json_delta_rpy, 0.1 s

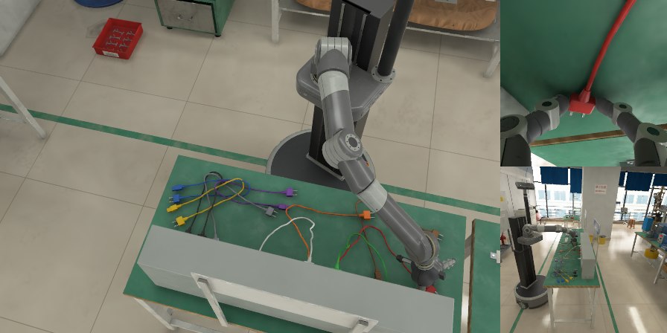R 409 710 805, -3 38 -93, -100 -6 0, 35, tips 0 -31 176, 30 124 157, 0 26 178, -30 124 157. Base. Camera 1091 554 2471, -35 -35 -87, -64 77 -5

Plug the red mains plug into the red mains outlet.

{"arm": {"grip": 0.10, "thumb": {"thumb_x": 0.0, "thumb_y": 13.9, "thumb_z": -7.0}, "index": {"index_x": 0.0, "index_y": -4.0, "index_z": 3.0}, "middle": {"middle_x": 0.0, "middle_y": -19.2, "middle_z": -13.0}, "ring": {"ring_x": 0.0, "ring_y": -3.0, "ring_z": 3.0}}}
